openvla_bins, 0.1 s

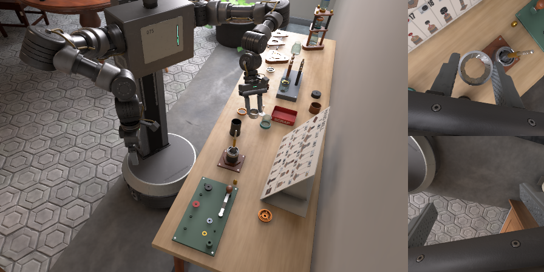R -254 52 1075, -3 71 70, 10 70 -71, 110. L 218 -109 1240, 12 95 28, -96 19 -22, 43. Base. Camera 1764, 3 -71 -70

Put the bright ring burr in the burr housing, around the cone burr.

128 128 128 128 128 128 255 114 138 117 128 134 134 85 128 128 128
